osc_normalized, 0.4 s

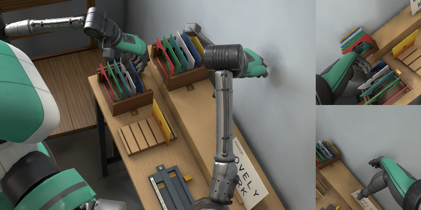R 552 -215 357, 0 0 -100, 100 0 0, 96, tips 15 -12 123, 21 106 124, 4 106 125, -13 107 122, -28 104 102. L 507 86 106, -6 -14 -99, -88 48 -1, 8, tips 15 -36 125, 21 -59 126, 4 -58 125, -13 -57 121, -28 -58 109. Camera -35 -508 1254, 38 34 -86, 74 -66 7

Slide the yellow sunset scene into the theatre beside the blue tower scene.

[0.000, 0.000, 0.000, 0.000, 0.000, 0.000, -1.00, 0.000, 0.000, 0.000, 0.000, 0.000, 0.000, 0.000, 0.000, 0.000, 0.000, 0.000, 0.000, 0.000, 0.000, 0.000, -0.017, -0.051, 0.104, 0.000, 0.000, 0.000, 0.82, 0.000, 0.000, 0.000, 0.000, 0.000, 0.000, 0.000, 0.000, 0.000, 0.000, 0.000, 0.000, 0.000, 0.000, 0.000]
